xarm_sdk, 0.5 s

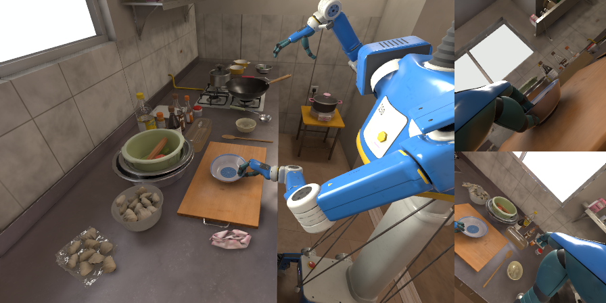R 365 -447 459, 0 0 -100, 100 0 0, 96, tips 15 -37 107, 21 130 107, 4 130 108. L 532 -106 53, 68 -11 -72, -71 12 -69, 0, tips 15 -40 124, 21 -52 126, 3 -53 125. Base. Camera 460 636 734, 15 -79 -60, -98 -19 0
right.set_servo_cartesian([365.2, -447.1, 459.1, -179.9, -0.1, 90.0])
right.set_gripper_position(850)
right.move_thumb(15.5, -36.5, 106.6)
right.move_index(21.2, 129.6, 106.8)
right.move_middle(3.9, 130.4, 108.3)
left.set_servo_cartesian([531.9, -106.4, 53.3, -136.1, 0.2, -99.7])
left.set_gripper_position(0)
left.move_thumb(14.6, -39.8, 124.4)
left.move_index(21.4, -52.3, 125.6)
left.move_middle(2.7, -53.4, 125.2)
base.move(0.0, 0.0, 0.0)

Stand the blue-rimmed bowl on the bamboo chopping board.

right.set_servo_cartesian([365.4, -447.2, 458.9, -179.9, -0.1, 90.0])
right.move_thumb(15.5, -36.6, 106.4)
right.move_index(21.2, 130.0, 107.6)
right.move_middle(4.0, 130.2, 108.4)
left.set_servo_cartesian([531.9, -106.3, 53.0, -136.1, 0.2, -99.6])
left.set_gripper_position(232)
left.move_thumb(14.5, -26.6, 124.2)
left.move_index(21.4, -67.3, 125.3)
left.move_middle(3.7, -66.5, 124.9)
base.move(0.0, -0.1, 0.0)
